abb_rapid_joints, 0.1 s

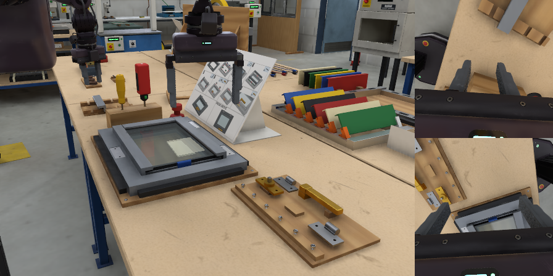R joints 133 58 -129 129 -76 16 81, 377 -243 268, 0 0 -100, -96 26 0, 110. L joints 78 109 -93 111 -72 -2 20, 280 529 156, 4 1 -100, 94 33 4, 40. Torso joints 850. Base. Camera 96 -838 452, 40 84 -37, 90 -43 0
T_ROB_R: MoveAbsJ [133.3,58.0,-128.7,129.0,-76.0,16.1,80.8], vmax, fine, tool0;
T_ROB_R: g_MoveTo 110.0;
T_ROB_L: MoveAbsJ [77.9,109.4,-93.4,110.5,-72.4,-1.9,20.1], vmax, fine, tool0;
T_ROB_L: g_MoveTo 39.8;
Set_torso [850.0];
Set_base [0.0,0.0,0.0];

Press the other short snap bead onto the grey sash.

T_ROB_R: MoveAbsJ [133.1,57.9,-128.8,128.9,-75.8,16.0,80.7], vmax, fine, tool0;
T_ROB_L: MoveAbsJ [77.3,105.6,-93.1,97.0,-71.4,1.3,3.2], vmax, fine, tool0;
Set_base [0.0,0.2,0.0];
